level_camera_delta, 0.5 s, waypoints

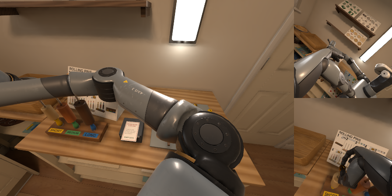R -510 310 384, -33 94 12, 30 -1 95, 7, tips 17 29 107, 25 60 109, 6 45 63, -14 43 56. L -282 22 -231, 81 24 53, 55 1 -84, 96, tips 17 13 122, 29 -106 123, 6 -107 125, -18 -107 121. Base. Head -49 40. Camera 569, 0 64 77, 100 0 0

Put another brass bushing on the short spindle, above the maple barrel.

R500537500500500500493t501505498i499493496m500500500r500500500 L500500500t500500500 B500500500 E500500
